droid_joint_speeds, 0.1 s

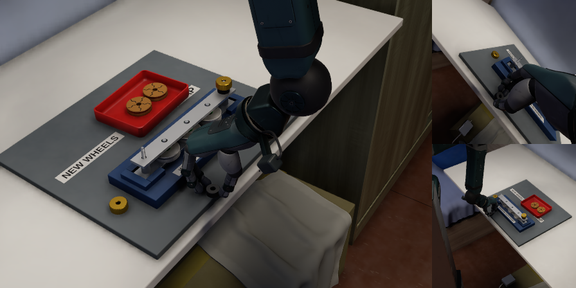R joints 50 81 112 -53 0, 335 -309 26, 2 -3 -100, 64 -77 4, 19, tips 16 28 124, 23 66 125, 6 60 126. Torso joints 937. Base. Camera 600 249 639, -34 -68 -65, -88 47 -3

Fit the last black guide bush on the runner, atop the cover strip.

[0.00, 0.00, 0.00, 0.00, 0.00, 0.99, 0.001, 0.015, 0.000, 0.000, -0.010, 0.000, 0.000, 0.000, 0.000, 0.000, 0.000, 0.000, 0.00]
